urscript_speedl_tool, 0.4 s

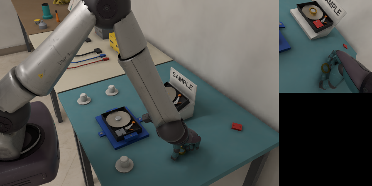R 141 671 590, 0 100 0, 62 0 78, 28, tips 16 17 106, 16 77 108, 6 43 74, -10 40 66, -21 39 59. Base. Camera 668, 0 58 82, 100 1 0

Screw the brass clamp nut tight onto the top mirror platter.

speedl(in_tool([0.000, 0.000, 0.000, 0.00, 0.00, 0.00]), a=5)
rq_move(206)
set_thumb([0.001, 0.006, 0.000])
set_index([0.000, -0.016, 0.000])
set_middle([0.000, 0.000, 0.000])
set_ring([0.000, 0.000, 0.000])
set_little([0.000, 0.000, 0.000])
set_base([0.000, 0.000, 0.000])
